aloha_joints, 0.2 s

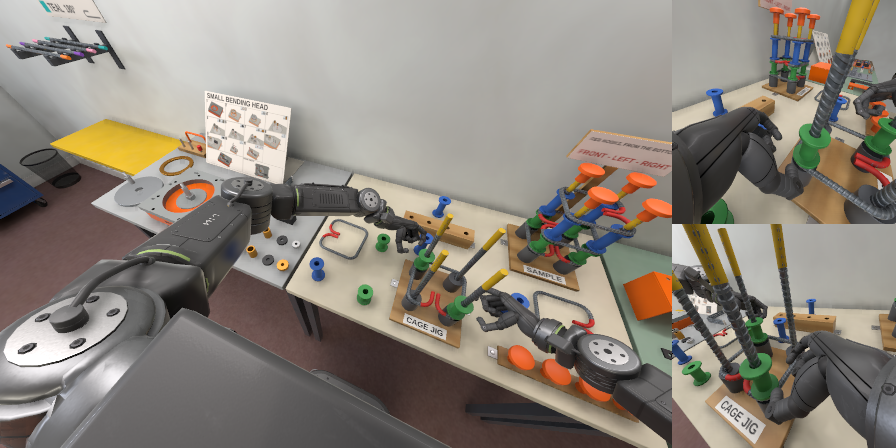R joints 35 75 -72 110 139 -16 -21, 417 -199 101, -16 75 -64, 98 21 0, 23, tips 13 14 91, 14 64 91, 5 36 62, -8 34 54, -18 33 50. L joints 67 25 -94 71 131 -33 -13, 529 -38 100, -45 -56 -70, -78 62 1, 24, tips 14 -14 91, 13 -64 92, 5 -37 62, -8 -34 54, -18 -33 48. Torso joints 796. Base. Camera 124 29 641, 58 25 -78, 40 -92 0
[1.166, 0.443, -1.636, 1.237, 2.284, -0.574, -0.219, 0.29, 0.014, -0.014, 0.091, 0.013, -0.064, 0.092, 0.005, -0.037, 0.062, -0.008, -0.034, 0.054, -0.018, -0.033, 0.048, 0.618, 1.305, -1.265, 1.920, 2.425, -0.271, -0.371, 0.29, 0.013, 0.014, 0.091, 0.014, 0.064, 0.091, 0.005, 0.036, 0.062, -0.008, 0.034, 0.054, -0.018, 0.033, 0.050, 0.796, 0.000, 0.000, 0.000]

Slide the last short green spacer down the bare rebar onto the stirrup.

[1.132, 0.558, -1.592, 1.311, 2.306, -0.683, -0.332, 0.28, 0.014, -0.015, 0.091, 0.013, -0.064, 0.092, 0.005, -0.037, 0.062, -0.008, -0.034, 0.055, -0.018, -0.033, 0.049, 0.652, 1.359, -1.259, 1.909, 2.506, -0.314, -0.403, 0.29, 0.013, 0.014, 0.091, 0.014, 0.064, 0.091, 0.005, 0.036, 0.062, -0.008, 0.034, 0.055, -0.017, 0.033, 0.049, 0.797, 0.000, 0.000, 0.000]
